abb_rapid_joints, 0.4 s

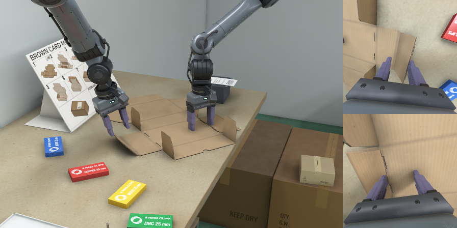R joints 50 9 -111 67 -51 -27 147, 340 -52 816, 0 -3 -100, 1 100 -3, 71. L joints 56 50 -111 90 -34 -8 120, 352 267 875, -1 -25 -97, 4 97 -25, 46. Torso joints 658. Base. Camera -869 853 1517, 77 -50 -40, -54 -84 1
T_ROB_R: MoveAbsJ [50.0,9.4,-110.8,67.3,-51.1,-27.3,146.8], vmax, fine, tool0;
T_ROB_R: g_MoveTo 70.7;
T_ROB_L: MoveAbsJ [55.8,50.2,-110.6,89.8,-34.4,-8.4,119.9], vmax, fine, tool0;
T_ROB_L: g_MoveTo 45.7;
Set_torso [658.4];
Set_base [0.0,0.0,0.0];

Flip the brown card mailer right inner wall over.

T_ROB_R: MoveAbsJ [49.3,10.2,-111.3,67.0,-47.6,-26.2,144.7], vmax, fine, tool0;
T_ROB_R: g_MoveTo 70.4;
T_ROB_L: MoveAbsJ [56.9,40.1,-110.0,92.4,-44.5,-22.8,132.4], vmax, fine, tool0;
T_ROB_L: g_MoveTo 43.6;
Set_torso [656.6];
Set_base [0.0,-0.1,0.0];
